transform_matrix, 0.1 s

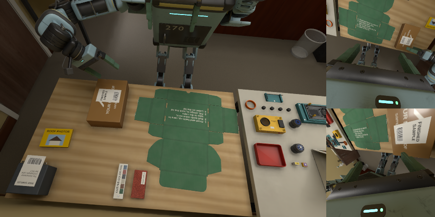R 420 -340 239, -5 61 -79, -3 -79 -61, 110. L 449 -88 494, 9 0 -100, 0 -100 0, 110. Base. Camera 893 -110 805, -48 3 -88, -4 100 5
right matrix: 0.998 -0.032 -0.047 0.420 0.004 -0.790 0.613 -0.340 -0.056 -0.612 -0.789 0.239; gripper: 0.110
left matrix: 0.996 0.000 0.086 0.449 0.000 -1.000 0.003 -0.088 0.086 -0.003 -0.996 0.494; gripper: 0.110
base: 0.000 0.000 0.000

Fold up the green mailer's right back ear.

right matrix: 0.995 -0.032 -0.090 0.444 0.029 -0.797 0.603 -0.299 -0.091 -0.603 -0.793 0.215
left matrix: 0.996 0.000 0.085 0.449 0.000 -1.000 0.003 -0.088 0.085 -0.003 -0.996 0.494
